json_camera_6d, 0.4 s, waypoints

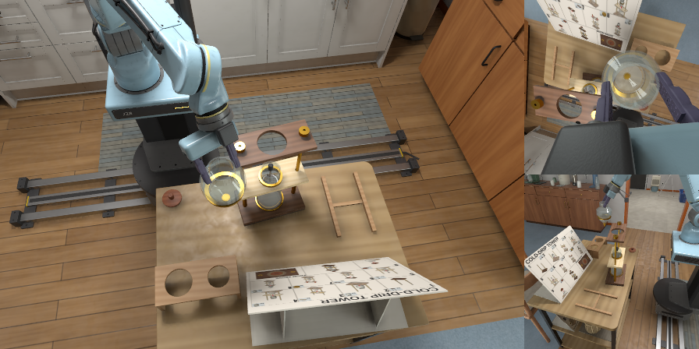R -59 -24 699, 28 80 53, -82 49 -30, 55. Base. Camera 1742, 0 -50 -87
{"arm": {"position": [-0.059, -0.024, 0.699], "rotation": [0.501, 0.351, -0.791, -0.818, 0.490, -0.300], "gripper": 0.055}, "base": [0.000, 0.000, 0.000]}

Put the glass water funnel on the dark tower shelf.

{"arm": {"position": [0.017, -0.146, 0.683], "rotation": [0.593, 0.278, -0.756, -0.728, 0.586, -0.356], "gripper": 0.046}, "base": [0.000, 0.000, 0.000]}
